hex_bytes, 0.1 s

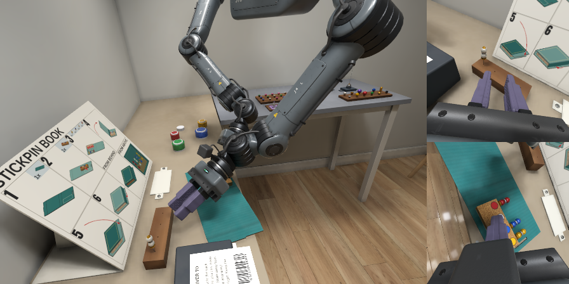R -3 417 568, -44 70 -56, -86 -50 4, 0. L -114 377 370, -76 42 -50, -54 3 84, 26. Base. Camera 453, -4 48 87, 100 8 0

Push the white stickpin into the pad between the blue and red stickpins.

800800800800800800FFF82477387382D9037D0B82800800800
